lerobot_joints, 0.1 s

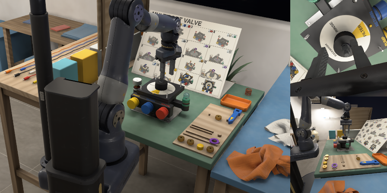R joints 14 24 83 0 73 106, 479 -107 182, 0 0 -100, -86 51 0, 43. Torso joints 479. Base. Camera -966 -470 870, 84 27 -48, 32 -95 4
{"j1.pos": 14.4, "j2.pos": 23.5, "j3.pos": 83.0, "j4.pos": -0.1, "j5.pos": 73.4, "j6.pos": 106.4, "grip.pos": 39, "t1.pos": 479.0, "forward.pos": 0.0, "left.pos": 0.0, "turn_left.pos": 0.0}

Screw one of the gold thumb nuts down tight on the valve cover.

{"j1.pos": 20.6, "j2.pos": 26.4, "j3.pos": 81.4, "j4.pos": -0.1, "j5.pos": 72.1, "j6.pos": 86.3, "grip.pos": 39, "t1.pos": 479.0, "forward.pos": -0.2, "left.pos": 0.1, "turn_left.pos": 0.0}
